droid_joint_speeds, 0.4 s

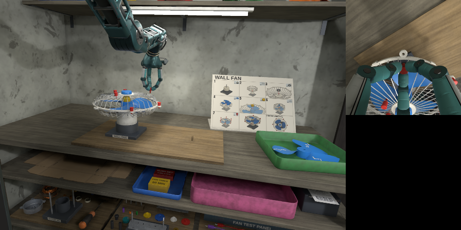R joints -41 45 58 24 -70 145, 491 422 206, -2 2 -100, -25 -97 -1, 8, tips 0 -12 151, 11 6 152, -11 6 151. Torso joints 835. Base. Camera 13 -514 370, 53 81 -27, 84 -54 5

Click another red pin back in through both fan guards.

[0.01, 0.04, -0.26, 0.04, 0.21, -0.12, 0.80, 0.000, 0.000, 0.000, 0.000, 0.000, 0.000, 0.000, 0.000, 0.000, 0.000, 0.000, 0.000, 0.000]
